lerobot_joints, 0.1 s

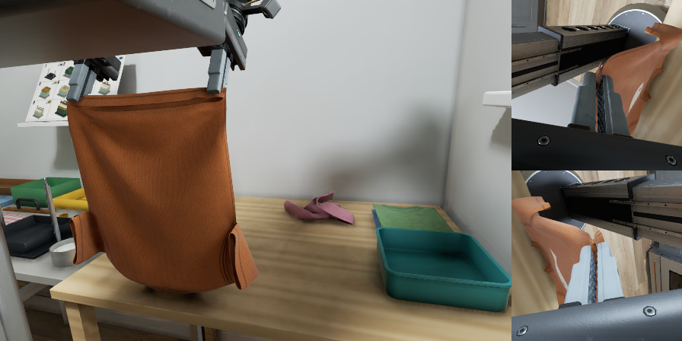R joints 101 18 -97 132 -66 34 119, 262 -103 408, -53 0 -85, -85 1 53, 4. L joints 103 30 -100 137 -69 36 110, 264 182 408, -54 0 -84, 84 0 -54, 4. Torso joints 945. Base. Camera -190 -298 388, 93 28 -24, 27 -96 -5
{"right_j1.pos": 100.6, "right_j2.pos": 18.0, "right_j3.pos": -97.1, "right_j4.pos": 131.6, "right_j5.pos": -65.8, "right_j6.pos": 34.3, "right_j7.pos": 118.8, "right_grip.pos": 4, "left_j1.pos": 102.5, "left_j2.pos": 30.5, "left_j3.pos": -100.1, "left_j4.pos": 137.3, "left_j5.pos": -68.8, "left_j6.pos": 35.5, "left_j7.pos": 110.2, "left_grip.pos": 4, "t1.pos": 945.0, "forward.pos": 0.0, "left.pos": 0.0, "turn_left.pos": 0.0}

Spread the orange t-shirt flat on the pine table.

{"right_j1.pos": 101.5, "right_j2.pos": 18.5, "right_j3.pos": -95.7, "right_j4.pos": 131.8, "right_j5.pos": -65.4, "right_j6.pos": 36.8, "right_j7.pos": 119.7, "right_grip.pos": 6, "left_j1.pos": 103.9, "left_j2.pos": 30.8, "left_j3.pos": -99.1, "left_j4.pos": 137.3, "left_j5.pos": -68.8, "left_j6.pos": 38.7, "left_j7.pos": 110.7, "left_grip.pos": 6, "t1.pos": 945.1, "forward.pos": 0.0, "left.pos": 0.0, "turn_left.pos": 0.0}
